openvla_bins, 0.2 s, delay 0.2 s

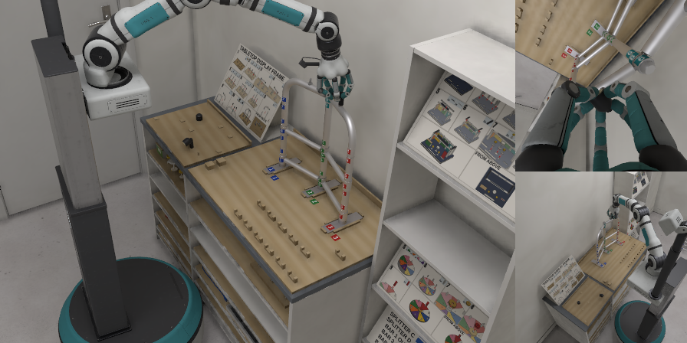R 260 -255 1991, 20 73 65, 94 -34 9, 26, tips 0 -19 145, 19 -6 145, 14 18 145, -13 17 145, -19 -6 145. Base. Camera 1488, 1 -80 -60

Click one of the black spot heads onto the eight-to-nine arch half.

128 128 128 128 128 128 44 128 122 132 137 126 133 134 135 133 122 135 133 119 126 133 128 128 128
